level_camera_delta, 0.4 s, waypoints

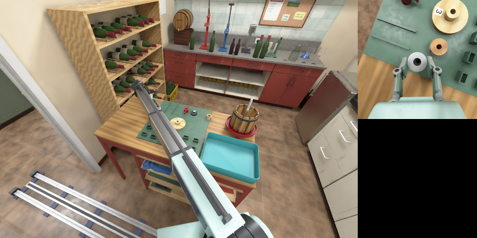R -177 727 914, 54 84 3, 4 0 -100, 42. Base. Camera 828, 0 69 73, 100 0 0

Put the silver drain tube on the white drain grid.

R512456497500500500490 B500500500
